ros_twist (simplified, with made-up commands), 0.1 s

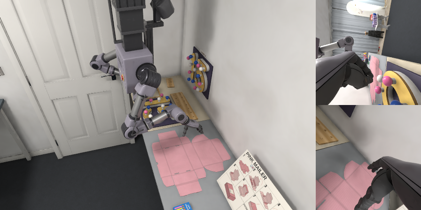R 295 -303 964, 1 -11 -99, 100 8 0, 96, tips 15 -12 123, 26 105 124, 5 106 125, -16 106 122, -40 102 103. L 69 134 936, 53 -54 -66, 54 81 -23, 0, tips 15 -43 124, 21 -51 125, 5 -48 124, -11 -40 65, -27 -37 58. Base. Camera -250 -1246 2082, 24 74 -63, 95 -32 -2

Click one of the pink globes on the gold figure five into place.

right_twist: {linear: {x: 0.000, y: 0.000, z: 0.000}, angular: {x: 0.00, y: 0.00, z: 0.00}}
right_gripper: {position: 0.096}
right_thumb: {thumb_x: 0.000, thumb_y: 0.000, thumb_z: 0.000}
right_index: {index_x: 0.000, index_y: 0.000, index_z: 0.000}
right_middle: {middle_x: 0.000, middle_y: 0.000, middle_z: 0.000}
right_ring: {ring_x: 0.000, ring_y: 0.000, ring_z: 0.000}
right_little: {little_x: 0.000, little_y: 0.000, little_z: 0.000}
left_twist: {linear: {x: 0.000, y: 0.000, z: 0.000}, angular: {x: 0.00, y: 0.00, z: 0.00}}
left_gripper: {position: 0.000}
left_thumb: {thumb_x: -0.012, thumb_y: 0.087, thumb_z: 0.035}
left_index: {index_x: -0.001, index_y: -0.044, index_z: 0.020}
left_middle: {middle_x: 0.000, middle_y: -0.042, middle_z: 0.025}
left_ring: {ring_x: 0.000, ring_y: -0.001, ring_z: -0.017}
left_little: {little_x: 0.000, little_y: 0.000, little_z: 0.000}
cmd_vel: {linear: {x: 0.000, y: 0.000}, angular: {z: 0.00}}
